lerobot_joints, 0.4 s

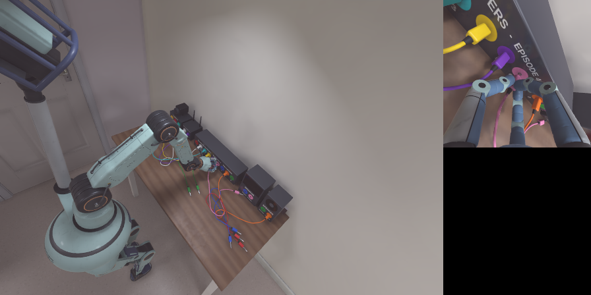R joints 4 42 113 4 -38 59, 623 -55 861, 82 -10 -57, 19 -89 42, 4, tips 0 -13 147, 2 2 140, -12 8 147. Torso joints 269. Base. Camera -31 -554 1889, 56 41 -72, 72 -67 18
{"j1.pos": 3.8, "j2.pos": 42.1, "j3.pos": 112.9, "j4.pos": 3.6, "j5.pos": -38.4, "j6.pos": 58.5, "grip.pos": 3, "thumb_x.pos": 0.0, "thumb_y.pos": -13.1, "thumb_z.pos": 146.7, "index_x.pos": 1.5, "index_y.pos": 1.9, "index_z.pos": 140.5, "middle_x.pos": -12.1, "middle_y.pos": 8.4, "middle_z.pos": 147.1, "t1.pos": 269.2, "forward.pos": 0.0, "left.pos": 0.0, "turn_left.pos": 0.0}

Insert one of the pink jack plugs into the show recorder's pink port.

{"j1.pos": 3.7, "j2.pos": 43.4, "j3.pos": 109.6, "j4.pos": 3.9, "j5.pos": -36.6, "j6.pos": 58.2, "grip.pos": 0, "thumb_x.pos": 0.0, "thumb_y.pos": 3.1, "thumb_z.pos": 138.0, "index_x.pos": -7.3, "index_y.pos": -4.5, "index_z.pos": 134.2, "middle_x.pos": 9.2, "middle_y.pos": -5.5, "middle_z.pos": 132.5, "t1.pos": 269.2, "forward.pos": 0.0, "left.pos": 0.0, "turn_left.pos": 0.0}
